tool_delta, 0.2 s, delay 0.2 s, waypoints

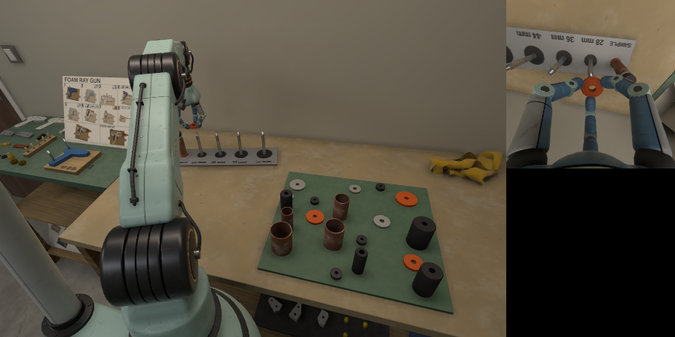R -268 507 937, 0 100 1, -86 0 51, 31, tips 0 -21 146, 22 13 146, -21 12 147. Base. Camera 664, -6 62 78, 100 9 0

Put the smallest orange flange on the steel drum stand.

R501496518500500500485t500503499i494498498m505497498 B500500500
